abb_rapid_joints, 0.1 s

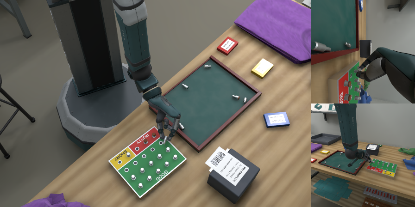R joints -10 80 94 -56 -51, 659 85 55, 60 -37 -71, 65 74 16, 2, tips 15 34 124, 16 57 126, 7 44 65. Torso joints 840. Camera 1164 -145 1133, -50 19 -84, 38 93 -1
MoveAbsJ [-9.7,80.2,94.0,-56.2,-50.9], vmax, fine, tool0;
g_MoveTo 1.8;
Set_thumb [15.0,33.8,124.3];
Set_index [16.3,56.8,125.9];
Set_middle [6.6,44.4,64.6];
Set_torso [839.6];

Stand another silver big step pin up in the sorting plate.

MoveAbsJ [-8.2,77.4,95.0,-51.6,-30.9], vmax, fine, tool0;
g_MoveTo 0.0;
Set_thumb [15.6,38.2,123.2];
Set_index [17.0,52.0,124.5];
Set_middle [6.6,44.1,65.2];
